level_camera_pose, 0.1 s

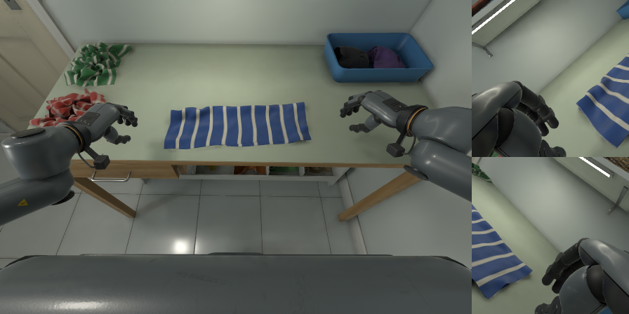R 312 452 378, -13 94 33, -36 -35 86, 25, tips 17 26 124, 25 68 125, 6 67 124, -14 68 121. L -288 458 349, 7 94 34, -19 34 -92, 25, tips 17 -26 124, 25 -68 125, 6 -68 125, -14 -68 121. Base. Head 0 60. Camera 1371, 0 87 50, 100 0 0
R578613345487594533464465586025t500500500i500500500m500500500r500500500 L428614337507594534481534408025t500500500i500500500m500500500r500500500 B500500500 E500500

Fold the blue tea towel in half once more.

R578614346487594532464465587025t500499499i501500500r500499500 L428615338507594533481534408025 B529500500
